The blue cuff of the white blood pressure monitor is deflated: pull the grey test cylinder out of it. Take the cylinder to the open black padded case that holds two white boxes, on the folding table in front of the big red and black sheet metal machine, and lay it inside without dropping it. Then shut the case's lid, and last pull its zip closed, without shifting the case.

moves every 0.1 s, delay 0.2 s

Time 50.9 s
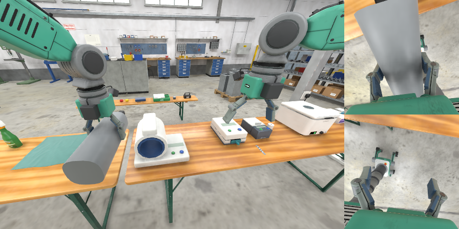C529 R557551334500600500600500507116e626493284 L449563331500600500600500507079e420466263

R499479498e498481503 L499478499e500481503
R499479498e498481503 L499478499e500481503
R499479499e498480503 L499478498e500481503
R499477499e498479502 L499476498e500480502
R499476498e498479502 L499476498e500480502
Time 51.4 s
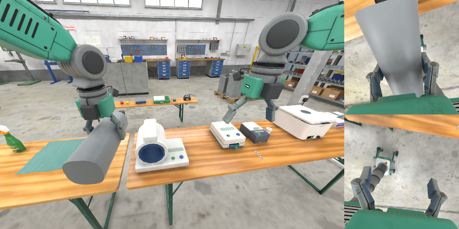C529 R557551334500600500600500508116e626493284 L449563331500600500600500507079e420466263

R499477498e498480502 L499477498e500481503
R499478498e498481503 L499477499e500482503
R499480498e498482503 L499478499e500482503
R499480498e498481503 L499479499e500482504
R499482498e499482504 L499482498e500482505
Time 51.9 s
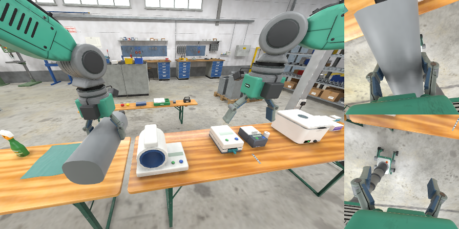C529 R557550334500600500600500507116e626493284 L449563331500600500600500507079e420466263

R499486499e499485504 L499485498e500485505
R499492499e498491503 L499490498e501492505
R499496498 Le500499504
hold
hold
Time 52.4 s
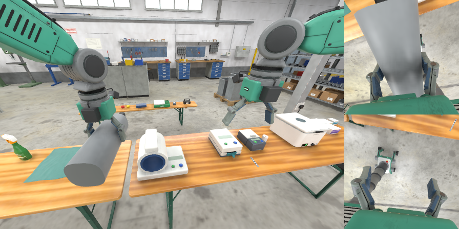C529 R557553334500600500600500507116e626493284 L449565331500600500600500507079e420465264

hold
hold
B499502503
B498507509
B497512514
B495516519
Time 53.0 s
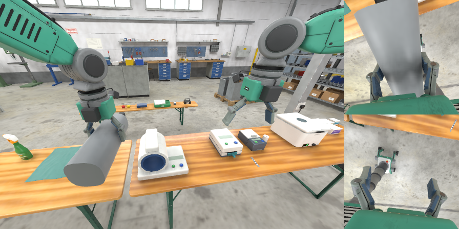C529 R557553334500600500600500507116e626492283 L449565331500600500600500507079e420465264

R493497498500500499500 B493520524
B492525529
B491528534
B490531539
B488535544
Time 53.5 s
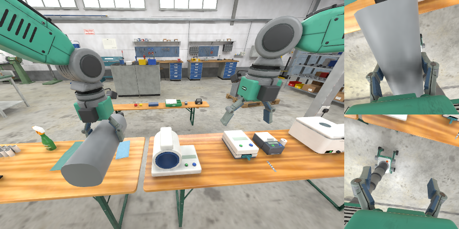C529 R555552333500600500600500507116e625492283 L448565330500600500600500507079e419465265

B487539548
B485543552
B484546556
B482550561
B481552564
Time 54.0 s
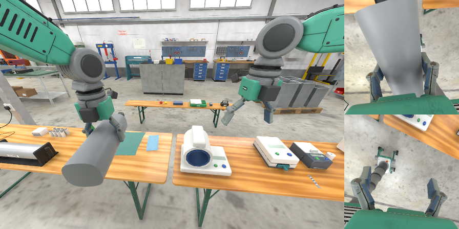C529 R556553333500600500600500507116e627492282 L448565330500600500600500507079e421465266

B480555568
B480557571
B478560574
B477561576
B476563578
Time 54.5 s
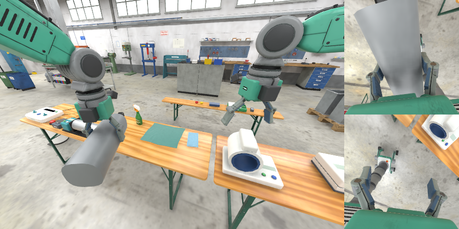C529 R556552333500600500600500507116e629492281 L448565330500600500600500507079e423465267

B476565580
B475566582
B475567584
B474568585
B474569585
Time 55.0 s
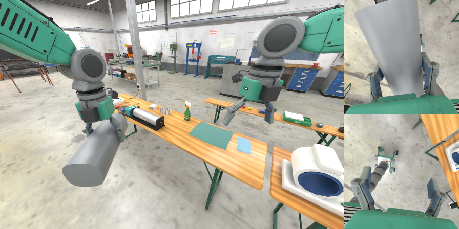C529 R556552333500600500600500507116e630492281 L449565330500600500600500507079e424465267

B474569585
B474569586
B474568585
B474567584
B474568584
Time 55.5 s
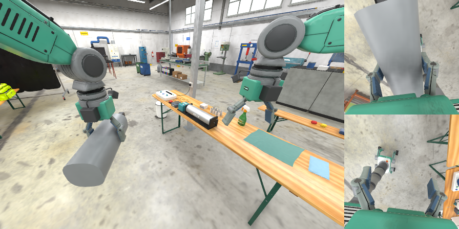C529 R557552333500600500600500507116e631492281 L449565330500600500600500507079e425465267

B475567582
B475565581
B476563579
B477562576
B478560574
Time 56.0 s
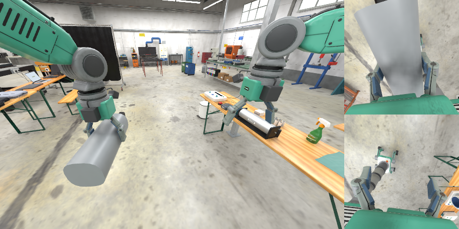C529 R557552333500600500600500507116e632492281 L449565330500600500600500507079e426465267

B479557571
B480555569
B481553566
B482550562
B483547557
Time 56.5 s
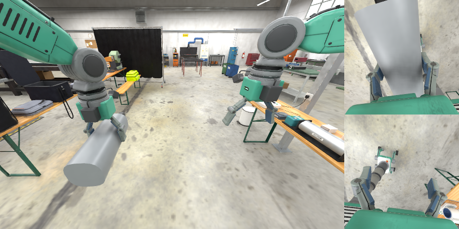C529 R557552333500600500600500507116e631492281 L449565330500600500600500507079e425465267

B485543553
B486540549
B487537545
B489533540
B491529536
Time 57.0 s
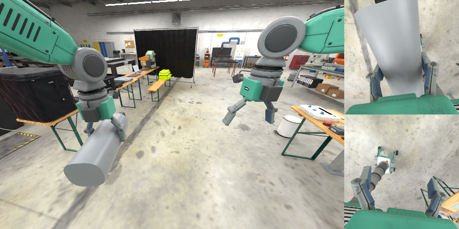C529 R557552334501600500600499507116e630492282 L450565330500600500600500507079e424465266

B492525531
R503499499 B493521526
B494517521
B496512515
B498508510
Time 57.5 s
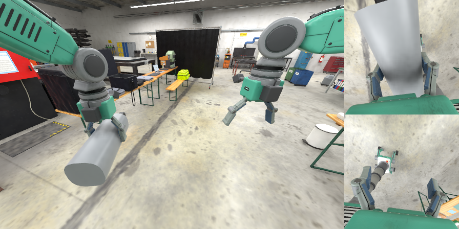C529 R557552334500600500600500507116e629493283 L450565331500600500600500507079e423465265

hold
hold
B503499501
B507498502
B511498502
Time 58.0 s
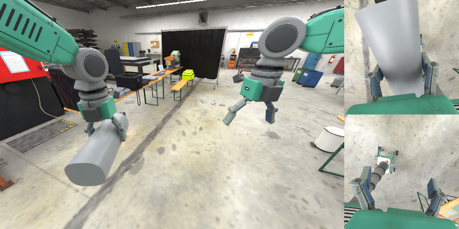C529 R558552334500600500600500507116e627493284 L450565331500600500600500507079e422465264

B514498503
B517497504
B521496505
B524495506
B527495507
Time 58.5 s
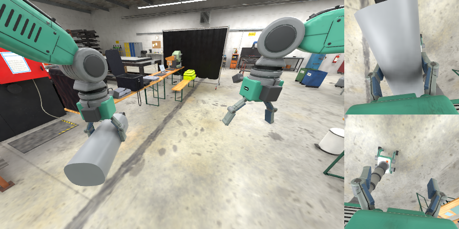C529 R557552334500600500600500507116e626492283 L449565331500600500600500507079e420465263

B530494508
B533493509
B536493509
B539493510
B543492511
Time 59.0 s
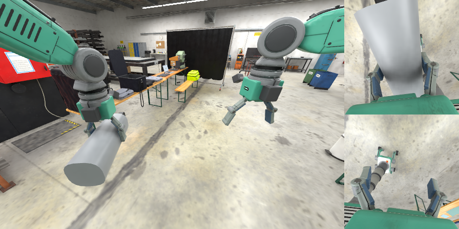C529 R557552334500600500600500507116e626492282 L449565331500600500600500507079e420465263

B545491511
B548491512
B550491513
B552490513
B555490514
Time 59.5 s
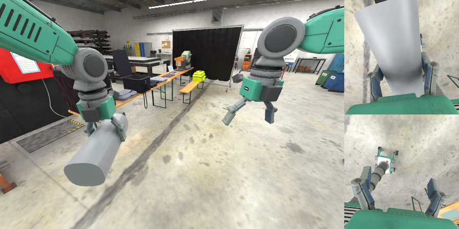C529 R557552334500600500600500507116e626492281 L449565331500600500600500507079e420465262

B557490514
B559489515
B561488516
B563488516
B565488516
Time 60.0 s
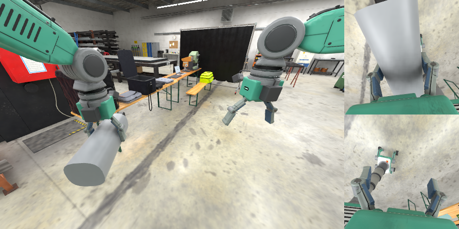C529 R557552334500600500600500507116e626492280 L449565331500600500600500507079e420465261

B567488517
B568488517
B570488517
B570487518
B571487518
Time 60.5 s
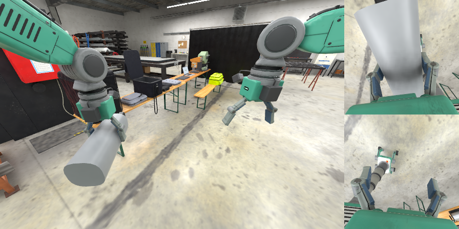C529 R557552334500600500600500507116e625492279 L449565331500600500600500507079e420465261

B572487518
B573487519
B575486519
B574486519
B574487519
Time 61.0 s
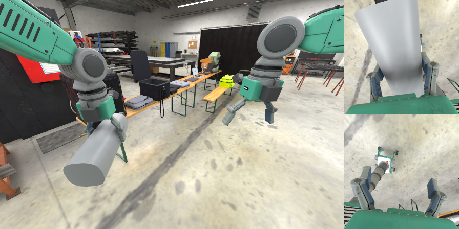C529 R557552334500600500600500507116e625492279 L449565331500600500600500507079e420465261

B575487519
B575487519
B574486519
B574486518
B574487518
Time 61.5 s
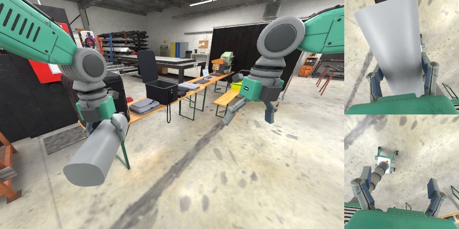C529 R557552334500600500600500507116e625492279 L449565330500600500600500507079e419465260

B573487519
B573487519
B571487518
B570487517
B569487517
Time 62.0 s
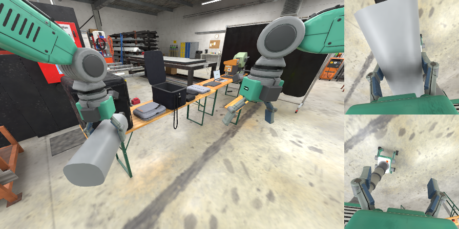C529 R557552334500600500600500507116e625492279 L449565330500600500600500507079e420465260

B567488517
B566488517
B565488517
B563489516
B561489515
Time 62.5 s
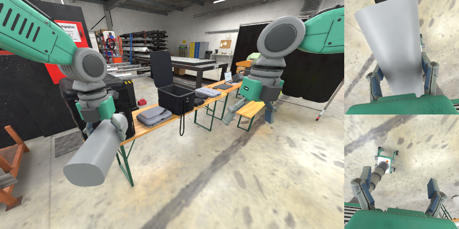C529 R557552334500600500600500507116e625492279 L449565330500600500600500507079e420465261

B559489515
B556490515
B554490514
B552490513
B549491512
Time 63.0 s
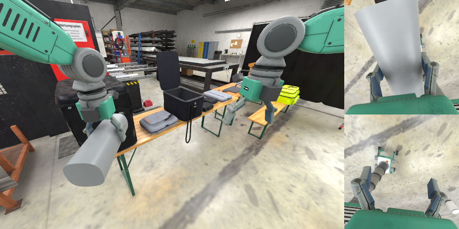C529 R557552333500600500600500507116e625492280 L449565330500600500600500507079e420465261

B547491512
B544491511
B542492510
B538493510
B536494509
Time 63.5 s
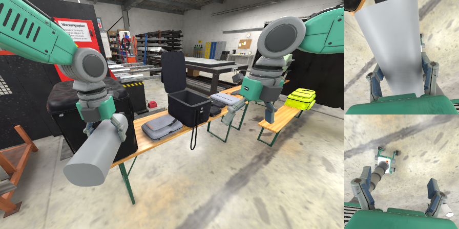C529 R557552333500600500600500507116e626492281 L449565330500600500600500507079e420465262

B532494508
B529495508
B526495507
B523495506
B520496505
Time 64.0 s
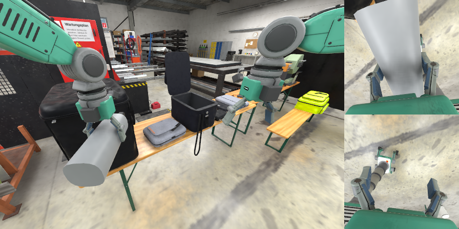C529 R557552333500600500600500507116e625492282 L449565330500600500600500507079e420465262

B517497504
B513497503
B509498502
B506499502
hold
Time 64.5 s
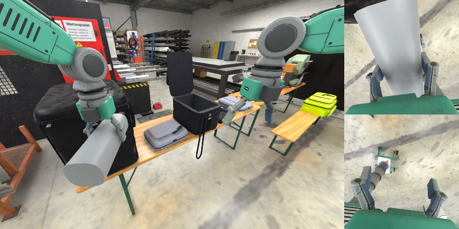C529 R557552333500600500600500507116e626492283 L449565330500600500600500507079e420465263

hold
hold
hold
hold
hold
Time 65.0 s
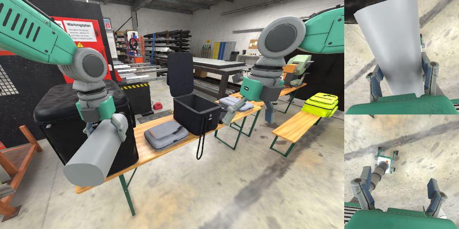C529 R557552334500600500600500507116e626492284 L449565330500600500600500507079e420465264

B501499500
B503497501
B506493502
B509490503
B512487504
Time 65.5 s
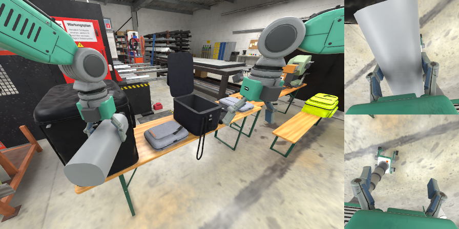C529 R557552334500600500600500507116e626492284 L449565331500600500600500507079e421465264

B515483505
B518480506
B521478507
B523476507
B526472508
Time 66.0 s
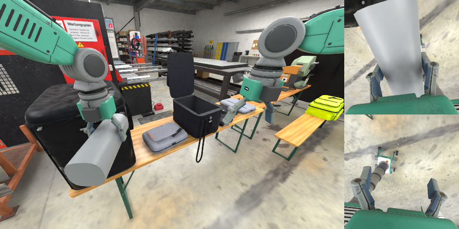C529 R557552334500600500600500507116e626493283 L450565331500600500600500507079e421465264

B529469510
B531467510
B533465511
B535462512
B538460512
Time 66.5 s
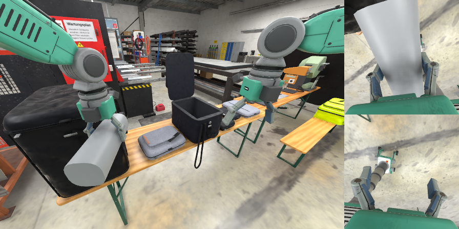C529 R557552334500600500600500507116e625492282 L449565331500600500600500507079e419465263

B540458513
B541456513
B543454514
B545452515
B546451515
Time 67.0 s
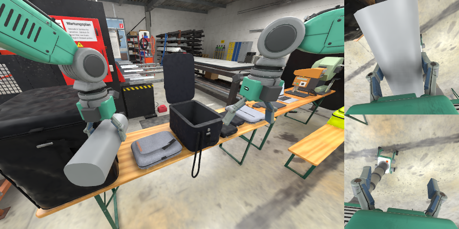C529 R557552334500600500600500507116e624492281 L449565331500600500600500507079e419465262

B547450515
B548449516
B549447516
B550447516
B551446516
